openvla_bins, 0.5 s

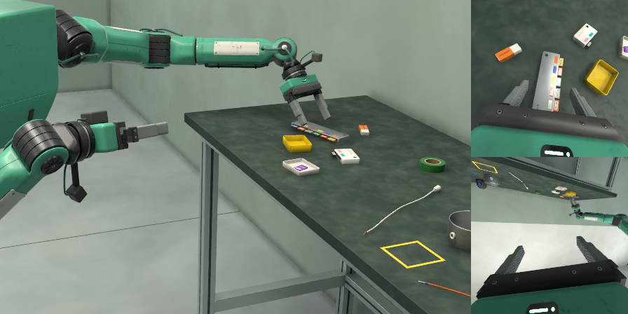R -173 -49 1423, 69 -16 70, -71 1 70, 110. L 222 -109 2197, 40 90 -16, -74 21 -64, 86. Camera 1553, 3 -94 -35

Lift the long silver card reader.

128 128 128 128 128 128 255 128 144 133 128 128 128 199
